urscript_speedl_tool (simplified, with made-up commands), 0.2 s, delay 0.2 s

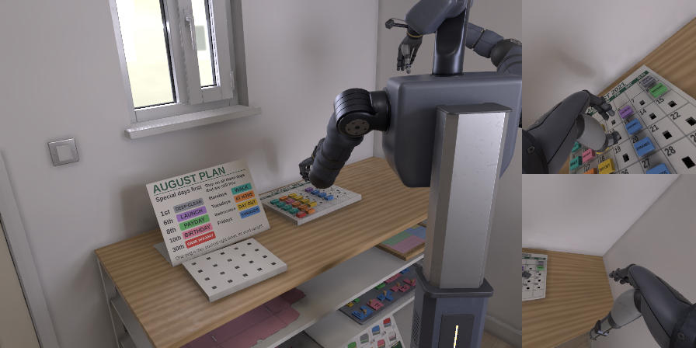R 551 169 1579, 0 100 0, 6 0 100, 96, tips 15 -12 123, 21 106 124, 4 106 125, -13 107 122, -28 104 102. L 189 647 1668, -4 100 6, 56 7 -82, 29, tips 15 -25 124, 24 -69 126, 7 -69 125, -10 -41 61, -22 -39 56. Base. Camera 745, -2 34 94, 100 6 0

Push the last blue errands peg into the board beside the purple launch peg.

right: speedl(in_tool([0.000, 0.000, 0.000, 0.00, 0.00, 0.00]), a=5)
right: rq_move(0)
right: set_thumb([0.000, 0.000, 0.000])
right: set_index([0.000, 0.000, 0.000])
right: set_middle([0.000, 0.000, 0.000])
right: set_ring([0.000, 0.000, 0.000])
right: set_little([0.000, 0.000, 0.000])
left: speedl(in_tool([-0.174, 0.004, -0.106, 0.00, 0.00, 0.00]), a=5)
left: rq_move(177)
left: set_thumb([0.000, 0.000, 0.000])
left: set_index([0.000, 0.000, 0.000])
left: set_middle([0.000, 0.000, 0.000])
left: set_ring([0.000, -0.003, 0.006])
left: set_little([-0.003, 0.000, 0.006])
set_base([0.000, 0.000, 0.00])
